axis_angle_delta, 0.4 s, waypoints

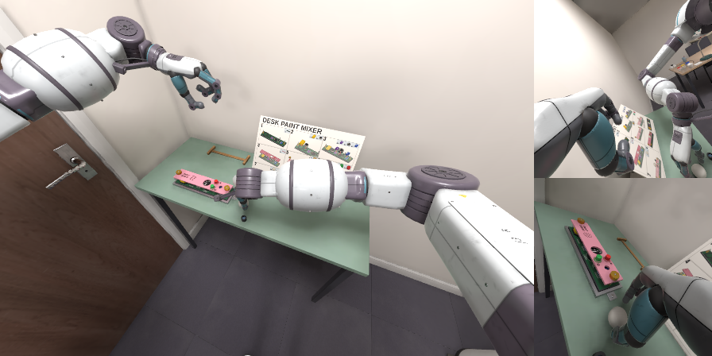R 608 180 35, -1 1 -100, 92 40 0, 34, tips 22 21 153, 22 95 155, 8 54 93. L 711 279 384, 1 -42 -91, -1 91 -42, 20, tips 24 -30 133, 25 -87 135, 9 -54 92. Base. Head 9 48. Camera 191 13 647, 66 11 -74, 16 -99 0

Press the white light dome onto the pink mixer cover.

right position: 0.0 0.0 -1.7; rotation: 0.58 -0.78 -0.24 0.2; gripper: 3.4; thumb: 0.0 0.0 -0.1; index: 0.0 0.0 0.0; middle: 0.0 0.0 0.0
left position: 0.0 0.0 0.0; gripper: 2.1; thumb: 0.0 0.1 0.0; index: 0.1 0.0 0.0; middle: 0.0 0.0 0.0
base: 0.0 0.0 0.0
head: -0.1 0.0
